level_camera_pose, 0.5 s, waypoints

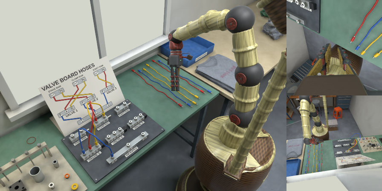R 182 891 1002, 2 82 -57, 46 49 74, 22. Base. Camera 1049, 0 69 72, 100 1 0
R545723501502582443546549574022 B500500500

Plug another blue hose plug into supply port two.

R564745511523577441569530566022
